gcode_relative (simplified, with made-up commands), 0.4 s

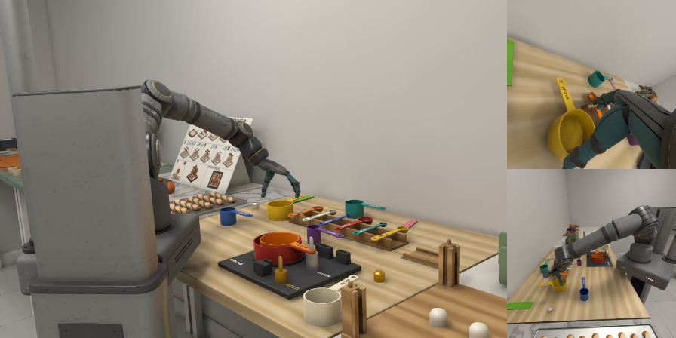R 522 -256 70, -1 -2 -100, -12 -99 2, 81, tips 12 -13 102, 18 92 103, 3 92 104. Base. Camera -988 -429 444, 97 16 -19, 15 -99 -6

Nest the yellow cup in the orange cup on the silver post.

G91 G1 X-4.2 Y0.6 Z-14.1 A0.3 B-0.3 C0.0 S80.6
